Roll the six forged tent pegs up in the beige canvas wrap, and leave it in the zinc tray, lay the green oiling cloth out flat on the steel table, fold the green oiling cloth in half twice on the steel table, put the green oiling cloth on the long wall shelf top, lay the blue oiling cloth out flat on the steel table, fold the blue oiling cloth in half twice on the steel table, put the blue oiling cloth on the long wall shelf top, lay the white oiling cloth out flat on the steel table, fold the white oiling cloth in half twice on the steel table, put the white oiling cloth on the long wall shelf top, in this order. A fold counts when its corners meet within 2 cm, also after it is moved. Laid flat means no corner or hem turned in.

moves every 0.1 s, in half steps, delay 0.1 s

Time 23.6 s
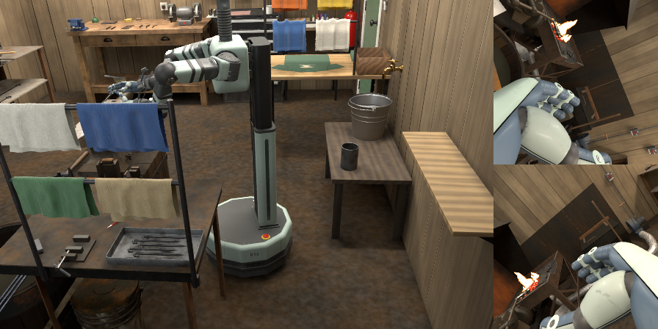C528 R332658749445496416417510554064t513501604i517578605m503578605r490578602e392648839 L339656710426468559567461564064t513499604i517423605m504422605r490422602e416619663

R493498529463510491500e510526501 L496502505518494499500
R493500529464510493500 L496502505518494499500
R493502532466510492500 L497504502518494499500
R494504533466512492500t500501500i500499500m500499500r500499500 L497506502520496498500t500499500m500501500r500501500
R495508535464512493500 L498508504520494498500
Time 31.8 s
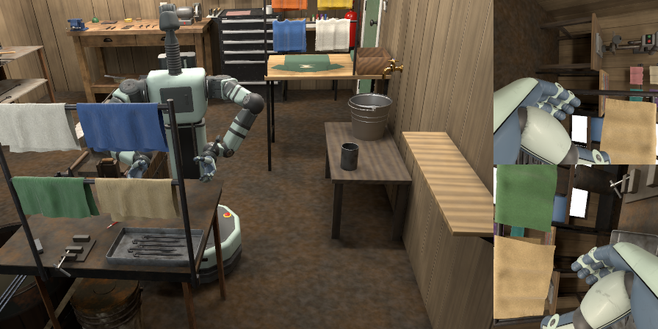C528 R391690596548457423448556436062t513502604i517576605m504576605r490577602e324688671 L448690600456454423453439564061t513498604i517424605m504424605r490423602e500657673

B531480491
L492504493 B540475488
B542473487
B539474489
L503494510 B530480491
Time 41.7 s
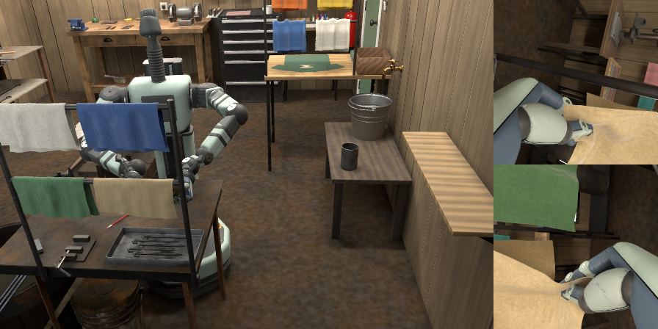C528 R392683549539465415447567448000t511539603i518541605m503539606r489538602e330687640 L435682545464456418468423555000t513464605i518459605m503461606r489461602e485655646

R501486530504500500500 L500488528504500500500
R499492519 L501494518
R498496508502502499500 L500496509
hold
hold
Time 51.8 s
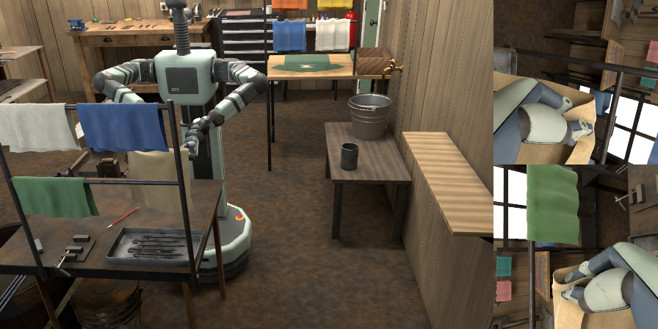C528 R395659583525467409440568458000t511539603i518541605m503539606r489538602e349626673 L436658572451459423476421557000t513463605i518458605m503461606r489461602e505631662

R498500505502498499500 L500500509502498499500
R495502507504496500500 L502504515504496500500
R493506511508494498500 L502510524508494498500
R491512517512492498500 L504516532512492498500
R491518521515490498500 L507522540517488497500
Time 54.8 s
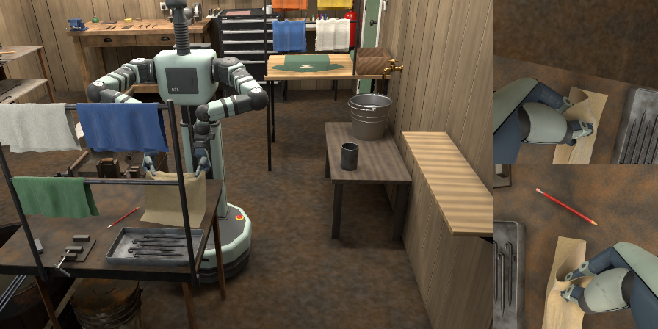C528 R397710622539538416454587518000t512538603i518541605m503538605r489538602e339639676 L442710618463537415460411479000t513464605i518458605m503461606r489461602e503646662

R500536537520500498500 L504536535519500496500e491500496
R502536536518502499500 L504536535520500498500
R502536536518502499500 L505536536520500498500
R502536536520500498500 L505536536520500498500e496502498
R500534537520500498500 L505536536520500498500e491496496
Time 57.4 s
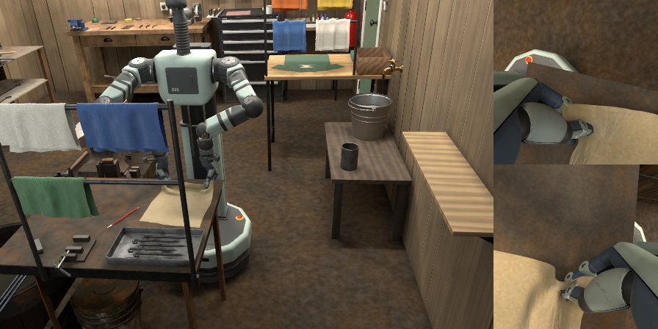C528 R400743658542575448458566562000t512538603i519542605m503538604r489541602e342655677 L446743653467578447456437436000t513463605i518457605m503460605r489459602e499656663

Rt501484502i500513501m500515502r500513500 Lt500514500i500488500m500486500r500488500
Rt500484502i499511499m501514500r500508499 Lt500515501i500489500m501488501r500492500
Rt500493501i499504499m501506500 Lt500507501i500496500m501495501
Rt500499500m500501500 Lt500501500
Ri500499500 Li500501500m500501500
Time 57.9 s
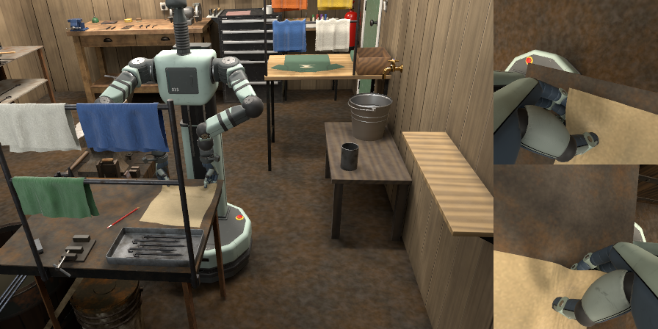C528 R400744658542575449458566562021t513522604i518556605m504556605r489554602e342655677 L446744653467578447456438436021t512477604i518444605m504444605r489446602e499656663

Lt500499500i500501500
Rt500501500
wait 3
L501498502
R500500500
hold
hold
R501498502
hold
hold
R498498505 L498498505
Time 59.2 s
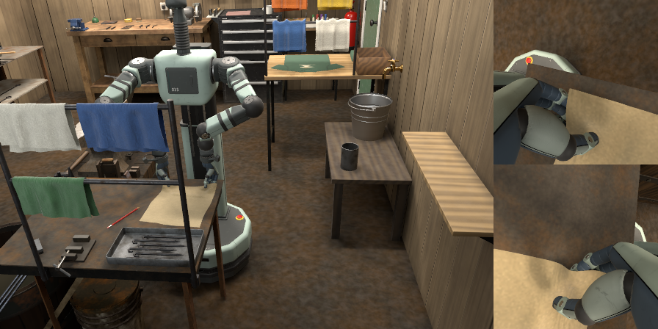C528 R400744658542575448458566562018t513524604i518555605m503555605r489555602e342655677 L446743653467578447456437436019t513476604i518445605m504445605r489445602e499655663

R499498510 L500498512
R499498519 L501498518
R499498526e492510507 L502498524
R498498533 L504498532
R497496536 L504496535e507510505
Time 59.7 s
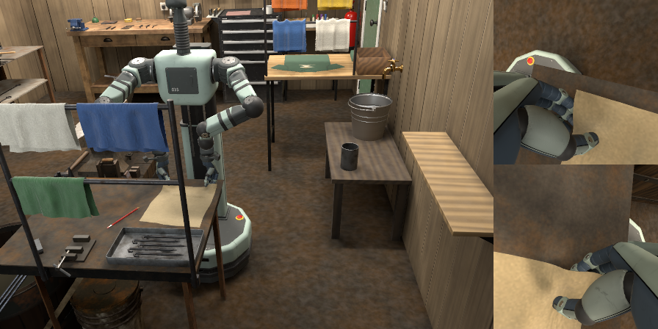C528 R400743661542575448458566562018t513524604i518555605m503555605r489555602e341656678 L446743656467578447456437436019t513476604i518445605m504445605r489445602e500656663

R497492536 L504494535
R500490537 L504490535
R500484537 L506484535e501490497
R499478535 L505478534e497474490
R498472524 L504472523e494462485
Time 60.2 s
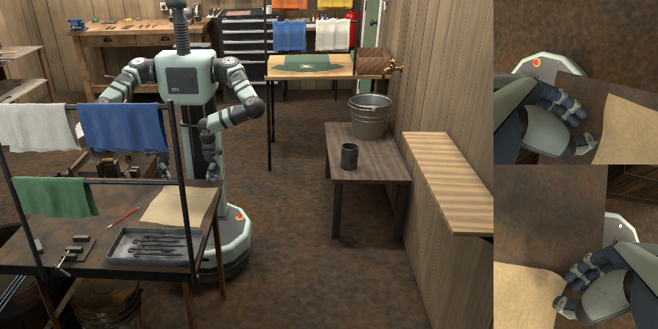C528 R400741671542575448458567562018t513524604i518555605m503555605r489555602e339656679 L448741666467578447456438436019t513476604i518445605m504445605r489445602e501655663

R496470514 L502470512e488460486
R494468506 L500468504e491464489
R492466502 L498464501e492462491
R492468502 L499466503e493464492
R495470503e497470495 L501470502e493464495
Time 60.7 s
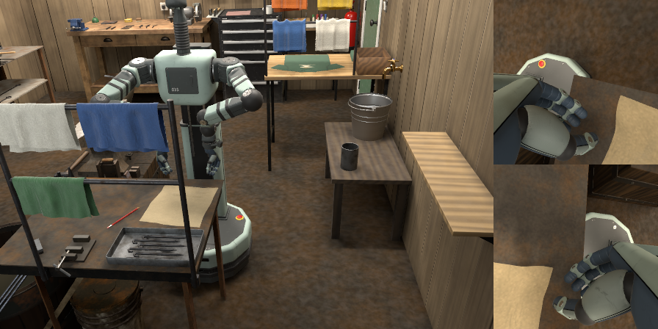C528 R399732674542574448458567562018t513524604i518555605m503555605r489555602e337650678 L448732669467578447456437436019t513476604i518445605m504445605r489445602e498644660

R497478502e503468494 L501480502
R499486503e502476495 L498486501
Re501488497
R501498502
hold
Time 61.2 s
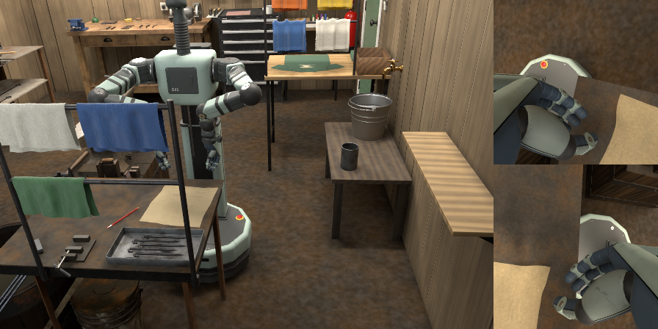C528 R398728674542574448458567562018t513524604i518555605m503555605r489555602e338645677 L448728669467578447456438435019t513476604i518445605m504445605r489445602e498641660

hold
R494496501500498500500 L503496498500504500500
R487494498498492501500t500499500i500501500m500501500r500501500 L506494494500510500500
R479490496498484501500 L511488487500516500500
R471486493501478502500i500501500m500501500r500502500 L514484480500524500500
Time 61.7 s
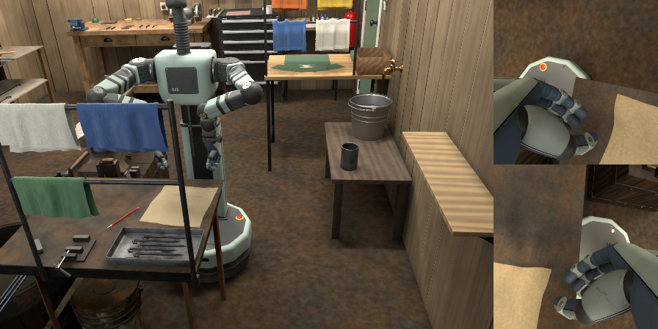C528 R396727673545574451454567558020t513523604i518555605m503555605r489556602e335644678 L449727667463578450452438439019t513476604i518445605m504445605r489445602e500639660

R462482489501472502500t500499500 L517480474502530499500
R458480487499468503500t500498500i500502500m500501500 L521478468502534499500
R456478488499466503500r500501500 L521478468502536499500
R458478487500466504500t500498500m500502500r500501500 L521478468502538499500
R461478488500466504500r500501500 L518478467500538500500
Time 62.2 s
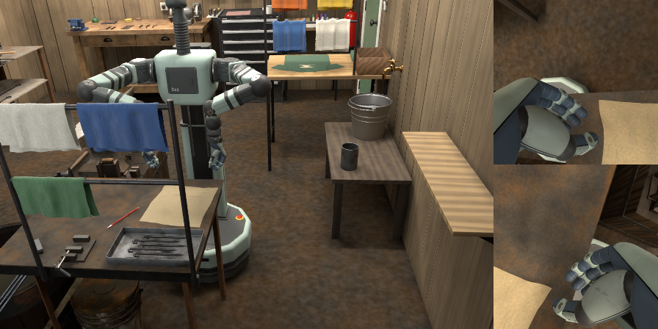C528 R386723671554576464439565545023t513522604i518557605m503557605r489557602e326638683 L454723660451579463436439454019t513476604i518445605m504445605r489445602e508634664

R461478488499466503500i500501500m500502500r500502500e470484524 L517478465500536500500e525486516
R462478489499468503500t500499500 L516478468502536499500e521488513
R464478488499468503500t500498500i500502500m500502500r500502500 L516478468502536499500
R465478487500466504500 L514478467502536499500
R468478488500466504500t500498500i500502500r500501500 L511478466502536499500
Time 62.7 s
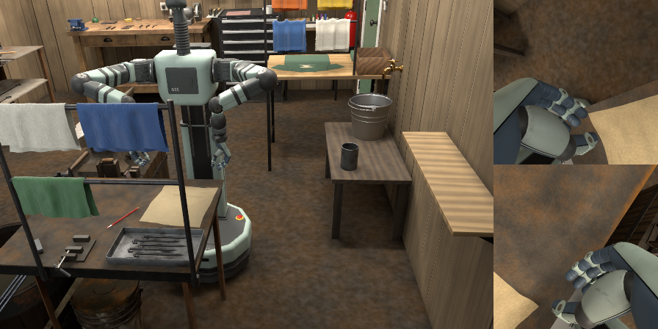C528 R375717667560578483425562521028t512519604i518559605m503560605r489560602e317631690 L458716650442580484423440479019t513476604i518445605m504445605r489445602e515628668

R469478490499466503500 L511480466500538500500
R469478490499466503500i500501500m500501500r500501500e492466514 L509480467500538500500
R472476491497468506500t500499500 L505480468500536496500
R474476491496470509500t500498500i500501500m500502500r500502500 L505480468498534492500
R477476492495472512500e509468500 L504480466494534490500e467466486
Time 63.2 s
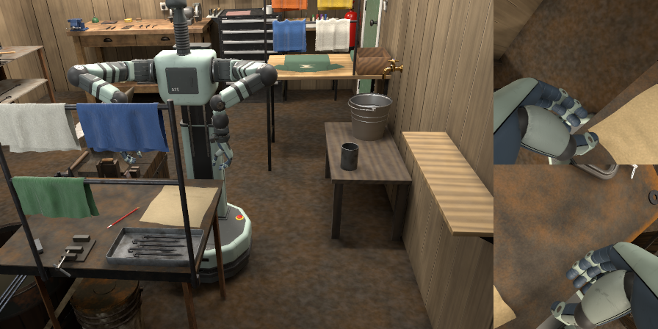C528 R367711665558581500419558497031t512518604i518561605m503561605r489561602e315624694 L460711641442581503419442506019t513476604i518445605m504445605r489445602e513624668

R477474492496472514500i500502500e514458497 L504478466493534488500e461458488
R480474493494472515500e517454497 L502478467493534488500e461464488
R481474495494472515500t500499500m500501500r500501500e518456499 L503478469492532486500e466476489
R481474495494472515500e513464502 L502478467492532486500e469482490
R483474494495472512500t500498500i500501500m500502500r500502500e509472504 L502480467495534487500
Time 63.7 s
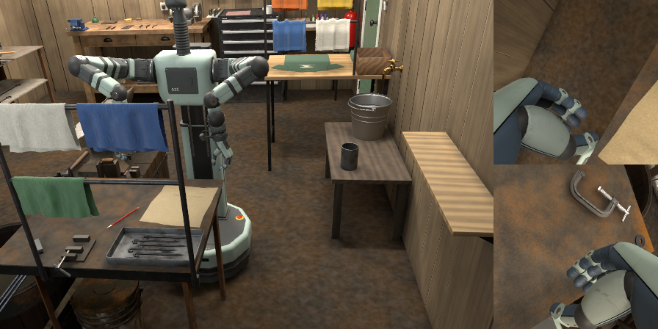C528 R361704663545589510416546472034t512516604i518563605m503563606r489563602e319612694 L461706632455588514419453535019t513476604i518445605m504445605r489445602e504615665

R483474494495472512500e510468506 L500480468495534487500
R483474494494474515500i500502500e514464504 L500480468492534486500
R484474495494474515500e514470504 L498482469492532486500
R485476494493472513500t500498500m500501499r500501500 L498484469493532488500
R485478494493472513500 L497484470493534488500
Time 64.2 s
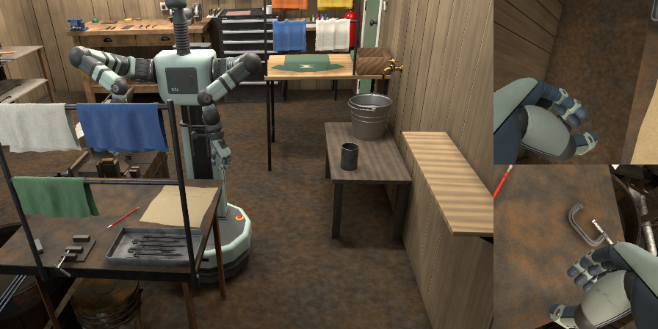C528 R356698661532593515420535452037t512515604i518565605m503564605r489565602e321605695 L461702624471593520428465559019t513476604i518445605m504445605r489445602e499611664

R484480495494472515500i500501500m500501500r500501500 L497486470493534488500
R486480496493472513500 L496490472491532489500
R486482496492470509500 L496492472491532492500
R486482496491468508500 L497492474489532493500
R486482496490468506500 L497490474488532495500
